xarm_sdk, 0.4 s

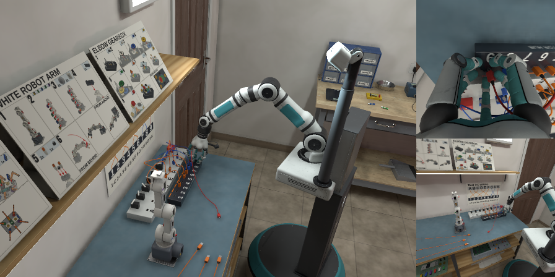R 664 201 60, 12 19 -97, 53 82 22, 36, tips 0 -24 147, 23 -7 147, 15 22 147, -15 22 147, -23 -8 147. Base. Camera -298 1647 1289, 44 -72 -53, -84 -55 5
arm.set_servo_cartesian([664.2, 200.7, 60.1, 167.0, 0.1, 147.2])
arm.set_gripper_position(191)
arm.move_thumb(0.0, -24.0, 146.6)
arm.move_index(23.2, -7.4, 146.6)
arm.move_middle(15.0, 22.0, 146.9)
arm.move_ring(-14.9, 22.2, 146.8)
arm.move_little(-23.1, -7.5, 146.8)
base.move(0.0, 0.0, 0.0)

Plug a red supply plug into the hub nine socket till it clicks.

arm.set_servo_cartesian([664.1, 200.5, 60.0, 167.0, 0.1, 147.1])
arm.set_gripper_position(251)
arm.move_thumb(0.0, -31.4, 146.3)
arm.move_index(26.7, -8.4, 146.5)
arm.move_middle(16.9, 27.9, 146.8)
arm.move_ring(-16.8, 23.8, 146.8)
arm.move_little(-26.8, -8.5, 146.7)
base.move(0.1, -0.1, 0.0)
